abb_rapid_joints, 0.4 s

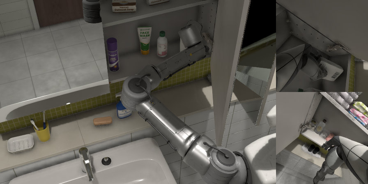R joints 90 75 -48 103 -96 94 -132, 574 -239 1403, 0 0 -100, 100 0 0, 104, tips 9 -10 133, 25 112 135, 7 113 135, -11 113 131. L joints 93 55 -76 103 56 -51 38, 775 86 1348, 44 7 -90, -71 64 -30, 22, tips 15 -30 134, 25 -68 135, 6 -68 135, -11 -68 131. Torso joints 859. Camera -566 645 2489, 68 -16 -71, -25 -97 -3
T_ROB_R: MoveAbsJ [89.8,74.9,-47.9,103.3,-96.4,93.6,-131.5], vmax, fine, tool0;
T_ROB_R: g_MoveTo 103.7;
T_ROB_R: Set_thumb [8.8,-9.9,133.1];
T_ROB_R: Set_index [24.9,112.2,134.9];
T_ROB_R: Set_middle [6.5,112.7,135.4];
T_ROB_R: Set_ring [-11.4,113.1,131.4];
T_ROB_L: MoveAbsJ [93.4,55.5,-76.3,102.6,55.5,-51.4,38.4], vmax, fine, tool0;
T_ROB_L: g_MoveTo 22.0;
T_ROB_L: Set_thumb [15.1,-29.6,133.9];
T_ROB_L: Set_index [24.7,-67.8,135.3];
T_ROB_L: Set_middle [6.2,-67.8,135.2];
T_ROB_L: Set_ring [-11.1,-68.4,131.4];
Set_torso [858.8];

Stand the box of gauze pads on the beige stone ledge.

T_ROB_R: MoveAbsJ [89.8,74.9,-48.0,103.4,-96.6,93.5,-131.5], vmax, fine, tool0;
T_ROB_L: MoveAbsJ [92.4,65.2,-75.5,118.1,53.8,-54.5,44.5], vmax, fine, tool0;
T_ROB_L: g_MoveTo 7.3;
T_ROB_L: Set_thumb [15.1,-41.6,130.9];
T_ROB_L: Set_index [23.8,-61.9,133.8];
T_ROB_L: Set_middle [6.1,-64.5,134.2];
T_ROB_L: Set_ring [-11.1,-66.4,130.8];
Set_torso [860.0];
